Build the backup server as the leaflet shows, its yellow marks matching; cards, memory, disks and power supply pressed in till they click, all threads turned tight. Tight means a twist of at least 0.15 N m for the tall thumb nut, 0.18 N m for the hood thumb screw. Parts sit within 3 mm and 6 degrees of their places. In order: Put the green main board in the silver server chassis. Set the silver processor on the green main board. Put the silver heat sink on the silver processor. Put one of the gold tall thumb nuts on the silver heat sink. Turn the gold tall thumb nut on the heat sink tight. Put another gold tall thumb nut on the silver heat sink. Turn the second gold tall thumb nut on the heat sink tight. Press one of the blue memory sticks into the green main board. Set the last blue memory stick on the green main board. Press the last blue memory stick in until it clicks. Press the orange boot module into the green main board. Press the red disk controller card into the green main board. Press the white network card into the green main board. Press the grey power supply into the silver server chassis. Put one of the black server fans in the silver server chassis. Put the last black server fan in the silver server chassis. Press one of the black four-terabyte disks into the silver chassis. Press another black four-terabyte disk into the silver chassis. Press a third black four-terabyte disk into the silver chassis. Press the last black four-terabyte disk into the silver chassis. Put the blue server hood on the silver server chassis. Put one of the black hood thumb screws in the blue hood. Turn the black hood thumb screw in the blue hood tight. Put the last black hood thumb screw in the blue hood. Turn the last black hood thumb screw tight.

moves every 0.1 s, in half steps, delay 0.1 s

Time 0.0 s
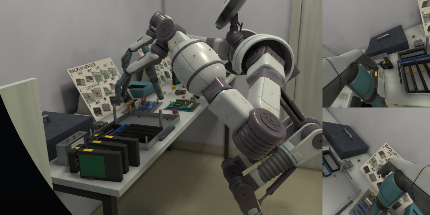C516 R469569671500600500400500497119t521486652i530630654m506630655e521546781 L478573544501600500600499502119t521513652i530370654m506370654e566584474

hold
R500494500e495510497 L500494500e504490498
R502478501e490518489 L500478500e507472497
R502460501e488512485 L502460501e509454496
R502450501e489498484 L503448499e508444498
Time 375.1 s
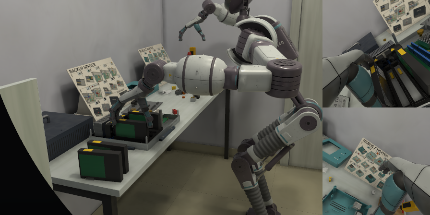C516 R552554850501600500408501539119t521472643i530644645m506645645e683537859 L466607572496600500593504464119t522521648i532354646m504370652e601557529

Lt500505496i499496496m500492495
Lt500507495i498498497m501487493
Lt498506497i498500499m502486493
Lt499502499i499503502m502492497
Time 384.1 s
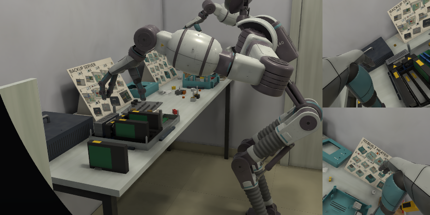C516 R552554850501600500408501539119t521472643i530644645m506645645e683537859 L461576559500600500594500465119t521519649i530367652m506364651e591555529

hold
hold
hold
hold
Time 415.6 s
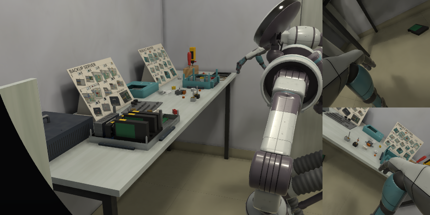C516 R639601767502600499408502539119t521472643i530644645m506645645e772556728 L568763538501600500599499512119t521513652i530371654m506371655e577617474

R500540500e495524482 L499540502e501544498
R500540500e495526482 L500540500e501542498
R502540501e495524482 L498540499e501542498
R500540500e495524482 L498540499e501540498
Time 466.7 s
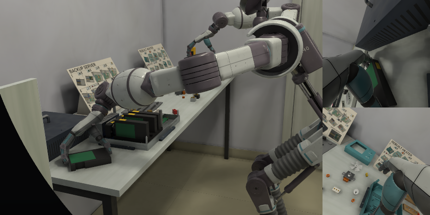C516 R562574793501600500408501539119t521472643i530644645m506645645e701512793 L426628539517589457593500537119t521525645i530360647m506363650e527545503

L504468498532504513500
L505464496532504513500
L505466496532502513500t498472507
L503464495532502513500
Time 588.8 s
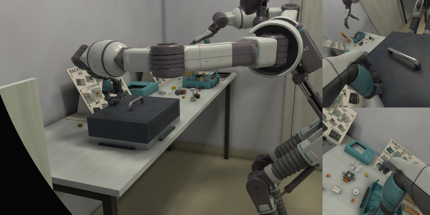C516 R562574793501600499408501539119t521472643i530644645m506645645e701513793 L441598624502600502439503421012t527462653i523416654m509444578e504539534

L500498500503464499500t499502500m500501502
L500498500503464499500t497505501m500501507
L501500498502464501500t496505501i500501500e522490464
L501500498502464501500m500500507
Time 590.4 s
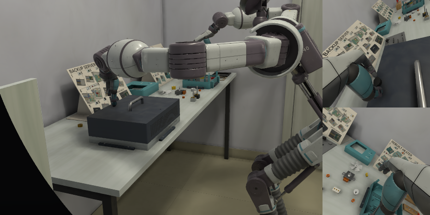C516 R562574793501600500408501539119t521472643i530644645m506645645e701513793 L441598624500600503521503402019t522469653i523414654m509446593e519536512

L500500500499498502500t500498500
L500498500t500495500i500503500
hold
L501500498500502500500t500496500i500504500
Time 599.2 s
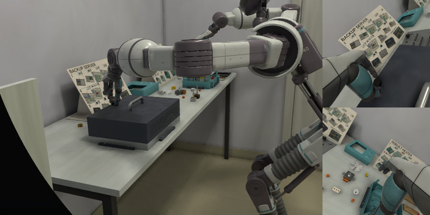C516 R562574793501600500408501539119t521472643i530644645m506645645e701513793 L441598624498600504559505420016t521467653i523417655m509446593e523534508

Li500504500
Lt500497500i500504500
Lt500501500i500501500
Lt501489497i502512496m500500498
Lt502476492i504524491m500501496
Lt504467488i506532487
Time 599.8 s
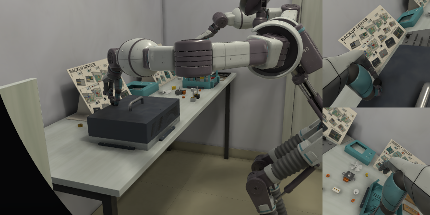C516 R562574793501600500408501539119t521472643i530644645m506645645e701513793 L441598624498600504559505420011t521465653i523421655m509446592e523534508

Lm500500496
Lm500500496
L500498500500512500500m500500496
L500498500502526501500m500500496
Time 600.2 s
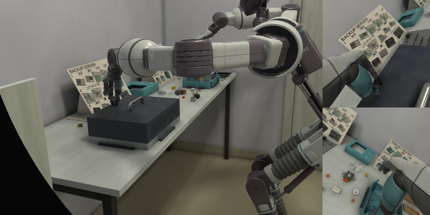C516 R562574793501600500408501539119t521472643i530644645m506645645e701513793 L441598624498600504560505420008t522463652i524423654m509446587e523534508

L500500500502532501500
L500500500500532500500t502469489m500500496
L500500500500532500500
L502500501500534500500t499469489i506532487m500500497e486502515
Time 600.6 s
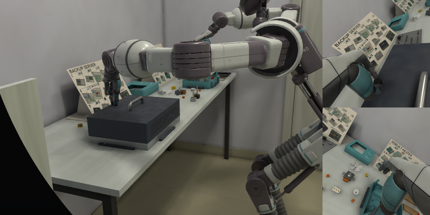C516 R562574793501600500408501539119t521472643i530644645m506645645e701513793 L441598624498600505543505410008t525462652i523422654m509446583e522535509

L502500501500534500500t498470489m500499498
L503500502498534499500
L503500502499534497500t495471489i506533486m500498498
L503500502501534498500
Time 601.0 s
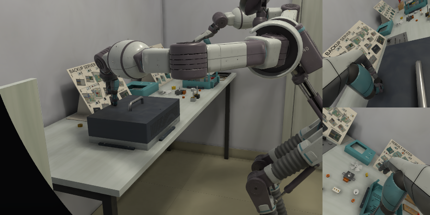C516 R562574793501600500408501539119t521472643i530644645m506645645e701513793 L441598624499600505521505402008t528461652i523422655m509445580e519536512

L499500502500532500500
L497500501500530500500
L497500501498520499500
L496500500498510499500t493471488
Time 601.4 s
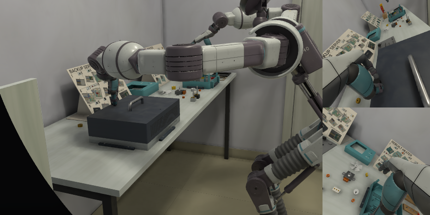C516 R562574793501600500408501539119t521472643i530644645m506645645e701513793 L441598624500600506498506400008t528461652i526423654m509444578e516538516

hold
hold
L500500500500500500500
hold
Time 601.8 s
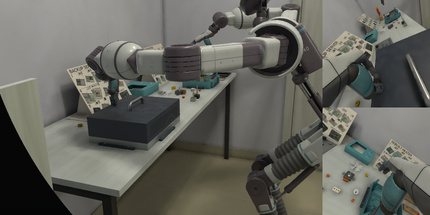C516 R562574793501600500408501539119t521472643i530644645m506645645e701513793 L441598624501600505494505400007t528461652i526423654m509444578e515538517

hold
hold
L493500500
Lt496481494i501520493
Lt499495499i500505499
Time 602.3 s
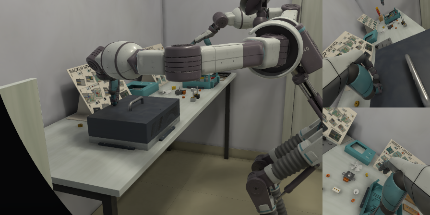C516 R562574793501600500408501539119t521472643i530644645m506645645e701513793 L442598624501600505494506400007t525461652i526424654m509444578e515539517

Lt500501500i500499500
hold
Lt499500499i500499499
Lt498500500
Lt498502500i500497500
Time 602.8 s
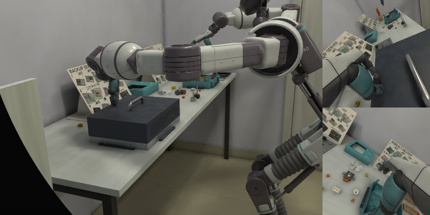C516 R562574793501600500408501539119t521472643i530644645m506645645e701513793 L442598624501600505494506400011t527464652i526422654m509444578e515539517

Lt496506500i498493500m500501505
Lt495507501i497491501m500502509
Li497494501m500501510
Lt498502501i498498501m500501509
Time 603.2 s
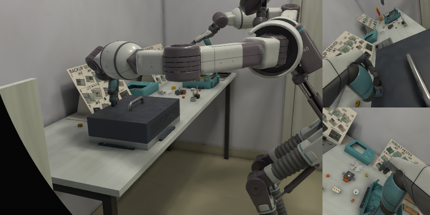C516 R562574793501600500408501539119t521472643i530644645m506645645e701513793 L441598624501600505494505400019t523469653i524414655m509446585e515539517

Lt498501500
L498498499m500500503
L498488499m500500502
L496476500
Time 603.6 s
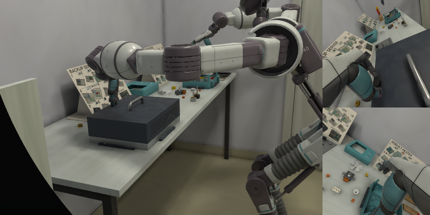C516 R562574793501600500408501539119t521472643i530644645m506645645e701513793 L441598624501600505494505400021t521471653i523413655m509446592e515538517

L497464501t501500500
L500462500
L501466498
L500474500
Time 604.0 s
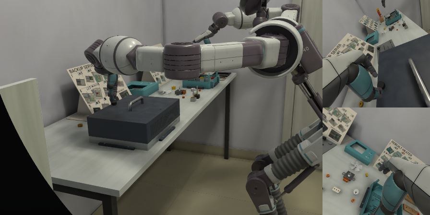C516 R562574793501600500408501539119t521472643i530644645m506645645e701513793 L441591624501600505494505400021t521471653i523413655m509446593e515537517

L500486500t500499500
L500496500
hold
hold
hold
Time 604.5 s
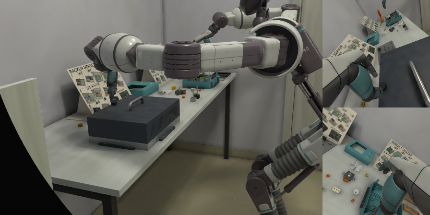C516 R562574793501600500408501539119t521472643i530644645m506645645e701513793 L441588624501600505494505400020t521470653i523413655m509446593e515536517

B500497500
B500492500
B500487500
B501482500
B501478500
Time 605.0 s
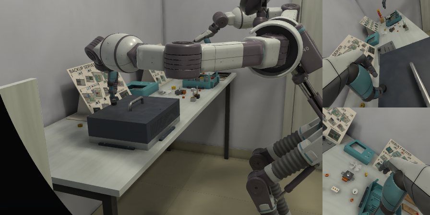C516 R563574795501600500408501539119t521472643i530644645m506645645e702513796 L442588626501600506494506400020t521470653i523413655m509446593e516536520

B501474500
B501470500
B501467501
B501465501
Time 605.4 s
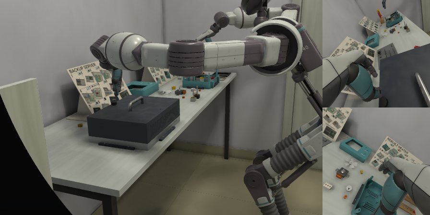C516 R567574805501600500408501539119t521472643i530644645m506645645e706513806 L445588636501600505494505400020t521470653i523413655m509446593e520536530

B501463500
B501462500
B501461500
B501461500
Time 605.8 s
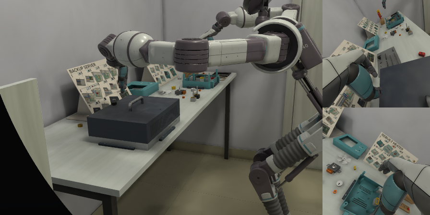C516 R572574820501600500408501539119t521472643i530644645m506645645e711513820 L451588650501600505494505400020t521470653i523413655m509446593e525536544

B501462500
B501464500
B501465500
B501468500
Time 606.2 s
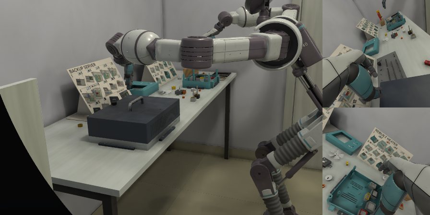C516 R578574835501600499408501539119t521472643i530644645m506645645e717513835 L457588665501600505494505400020t521470653i523413655m509446593e531536558

B501471501
B501475501
B501479500
B501484500
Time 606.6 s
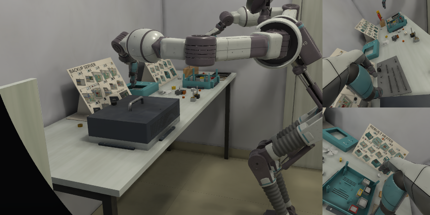C516 R582574846501600499408501539119t521472643i530644645m506645645e721513846 L461588677501600505495505400020t521470653i523413655m509446593e536536570

B501488500
B500493500
hold
hold
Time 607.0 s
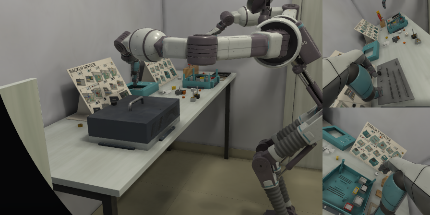C516 R584574851501600499408501539119t521472643i530644645m506645645e723513851 L463588682501600505495505400020t521470653i523413655m509446593e538536575

hold
hold
hold
hold
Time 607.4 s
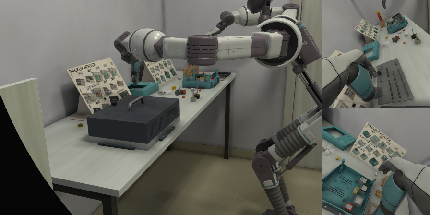C516 R584574851501600500408501539119t521472643i530644645m506645645e723513851 L463588681501600505495505400020t521470653i523413655m509446593e538536575

hold
hold
L499502506500494500500t500501500
L499506513500486500500i500499499
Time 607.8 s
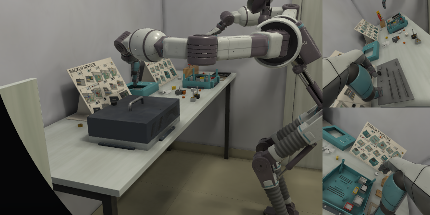C516 R584574851501600500408501539119t521472643i530644645m506645645e723513851 L463588682501600505495505400020t521470653i523413655m509446593e538536575

L498510522500476500500
L497512527500470500500
L497512531502466501500
L496514533502464501500
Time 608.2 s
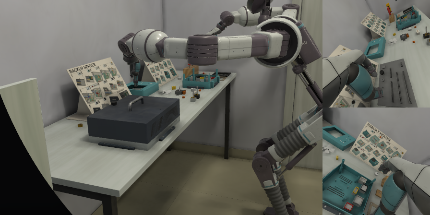C516 R584574851501600500408501539119t521472643i530644645m506645645e723513851 L463590686500600505513505401021t521471653i523413654m509446593e538536574

L495516535500462500500e498484503
L495516535500462500500
L495514535499462502500
L496516533501462503500
